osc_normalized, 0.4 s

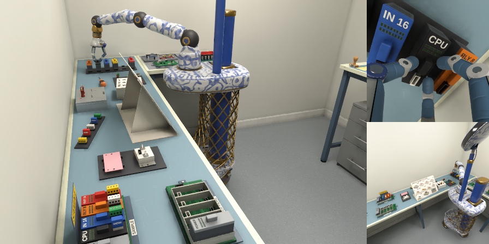R 604 -403 84, 14 0 -99, 99 1 14, 31, tips 0 -23 146, 20 12 146, -21 12 147. Base. Camera 591 1633 578, -26 -85 -45, -96 29 0

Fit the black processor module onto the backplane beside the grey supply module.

[0.000, 0.001, -0.012, 0.000, 0.000, 0.000, 0.66, 0.000, 0.026, -0.006, -0.017, -0.012, 0.000, 0.029, -0.020, 0.001, 0.000, 0.000, 0.000]
